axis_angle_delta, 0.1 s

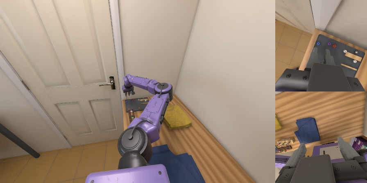R 355 47 496, 0 0 -100, 0 -100 0, 94. L 37 831 123, -10 35 -93, 96 28 0, 22. Base. Head 84 33. Camera 59 89 636, 9 83 -55, 99 -10 0

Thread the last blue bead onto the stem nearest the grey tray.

right position: 0.0 0.0 0.0
left position: -0.3 0.2 -1.9; rotation: 0.04 0.00 1.00 12.0
base: 0.0 0.0 0.0
